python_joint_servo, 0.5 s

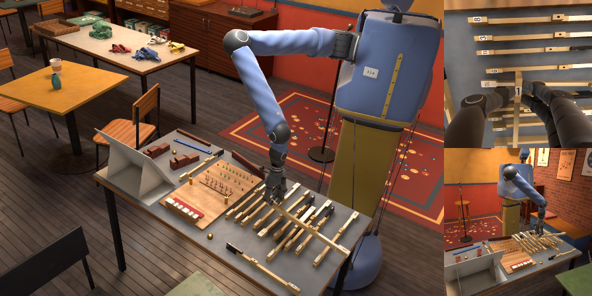R joints 103 40 -137 108 -50 -1 -8, 684 -290 132, -1 2 -100, -95 32 2, 6, tips 0 -15 175, 15 14 177, -15 14 178. Torso joints 863. Base. Camera 1999 87 1293, -75 -37 -55, -45 89 2
arm.servo_j([1.801, 0.695, -2.386, 1.893, -0.877, -0.013, -0.133])
arm.gripper.move(0.006)
arm.move_thumb(0.000, -0.015, 0.175)
arm.move_index(0.015, 0.014, 0.177)
arm.move_middle(-0.015, 0.014, 0.178)
torso.move(0.863)
base.move(0.000, 0.000, 0.000)

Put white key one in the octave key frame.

arm.servo_j([1.903, 0.745, -2.550, 1.727, -0.811, 0.156, -1.048])
arm.gripper.move(0.000)
arm.move_thumb(0.000, 0.006, 0.165)
arm.move_index(0.015, -0.004, 0.169)
arm.move_middle(-0.015, -0.004, 0.170)
torso.move(0.860)
